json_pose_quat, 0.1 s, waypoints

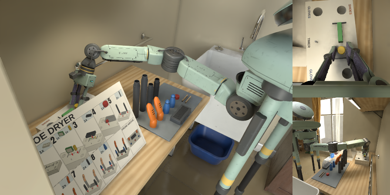R 702 525 900, -19 47 -86, 92 39 0, 28. Base. Camera -68 702 1514, 64 -47 -61, -55 -83 6
{"arm": {"position": [0.702, 0.525, 0.900], "rotation": [0.217, -0.535, -0.803, -0.146], "gripper": 0.028}, "base": [0.000, 0.000, 0.000]}

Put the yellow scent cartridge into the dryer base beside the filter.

{"arm": {"gripper": 0.039}, "base": [0.001, -0.001, 0.000]}
